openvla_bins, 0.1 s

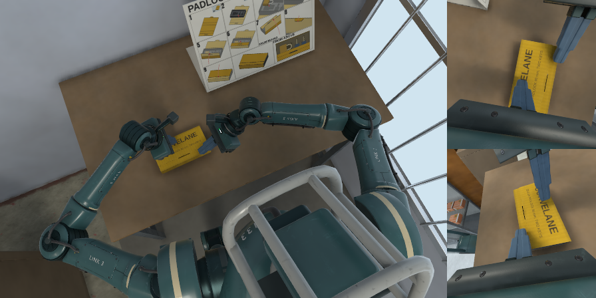R -64 3 1024, -66 52 54, -42 -85 31, 0. L -160 -24 1019, 28 4 96, 41 90 -16, 0. Base. Camera 1030, 1 -29 -96

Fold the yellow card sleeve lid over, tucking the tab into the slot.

128 128 128 128 128 128 2 128 127 127 128 128 128 0 128 128 128
